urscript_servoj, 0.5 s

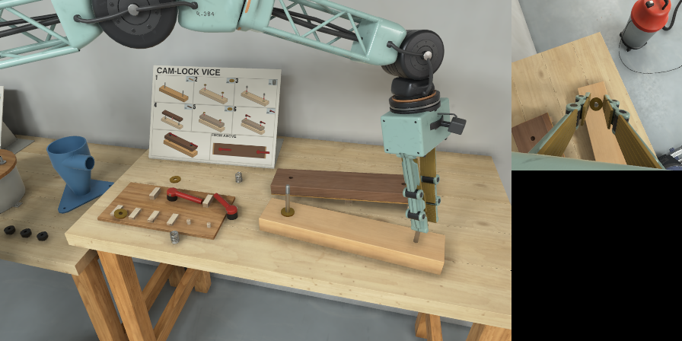R joints -23 76 34 -14 61 -121, 1121 382 937, 23 -14 -96, -50 -86 0, 33. Torso joints 243. Camera 975 -330 1490, -25 80 -55, 96 27 -4
servoj([-0.4002, 1.3317, 0.5889, -0.2495, 1.0670, -2.1106])
rq_move(208)
set_torso([0.243])

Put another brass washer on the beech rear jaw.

servoj([-0.4009, 1.3733, 0.5840, -0.2565, 1.0301, -2.0986])
rq_move(220)
